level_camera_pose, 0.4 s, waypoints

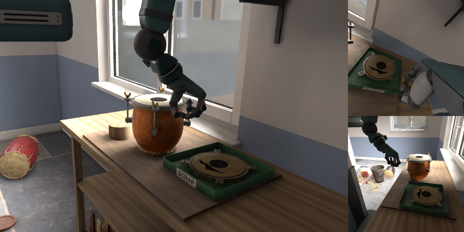R 48 249 776, -3 99 12, 97 0 23, 2, tips 18 34 106, 18 57 109, 6 44 63. Camera 1274, 1 30 96, 100 -4 0
R512562444497599512597500523002t500500500i500500500m500500500

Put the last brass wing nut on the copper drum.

R521559480494599511589500545000t500504497i501493496
